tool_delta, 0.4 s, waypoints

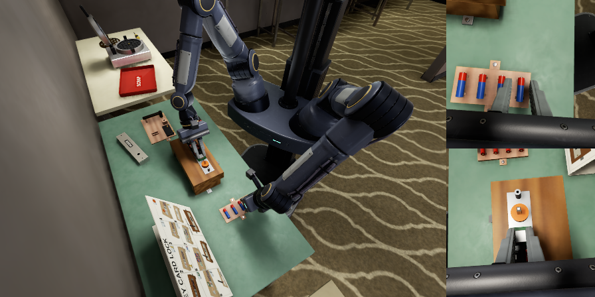R -97 683 554, 24 87 -43, -87 0 -49, 15. L 86 746 393, -25 86 44, 87 0 49, 25. Base. Camera 783, -1 76 65, 100 1 0

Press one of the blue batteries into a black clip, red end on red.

R500500499499499501485 L492501513500500500500 B500500500
